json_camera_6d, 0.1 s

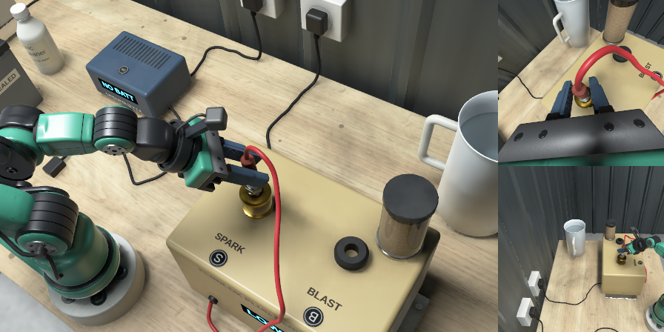R 6 2 633, 78 21 59, 22 79 -58, 23. Camera 1679, -12 -56 -82
{"arm": {"position": [0.006, 0.002, 0.633], "rotation": [0.584, -0.577, -0.570, 0.217, 0.788, -0.576], "gripper": 0.023}}

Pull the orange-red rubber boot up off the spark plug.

{"arm": {"position": [0.006, 0.002, 0.633], "rotation": [0.585, -0.577, -0.570, 0.217, 0.788, -0.576], "gripper": 0.000}}
